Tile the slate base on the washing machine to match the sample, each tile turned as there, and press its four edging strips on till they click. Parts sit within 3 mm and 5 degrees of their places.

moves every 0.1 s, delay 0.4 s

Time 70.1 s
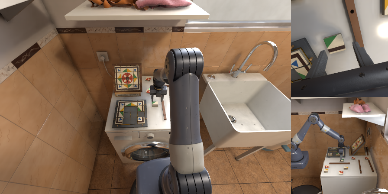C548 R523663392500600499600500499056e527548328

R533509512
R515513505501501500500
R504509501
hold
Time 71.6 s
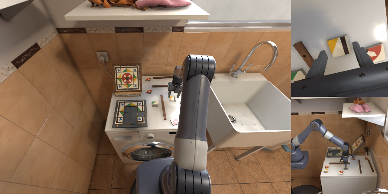C548 R553668405500600500600500496056e544558337

R500513498
R500508499
R500505499
R500502499500500500484
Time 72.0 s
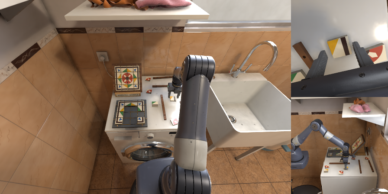C548 R552670405500600500600500496056e544559338

hold
hold
hold
R501497499
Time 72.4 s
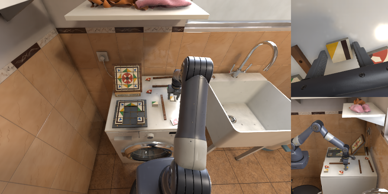C548 R552673405500600500600500496056e544561339

R501491499500500500495
R498483498
R488474492
R476471484
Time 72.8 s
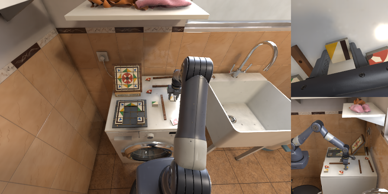C548 R552673405500600500600500496044e544561340

R463480476500499500500
R454493470500498500500
R450498468500497500500
R450499468
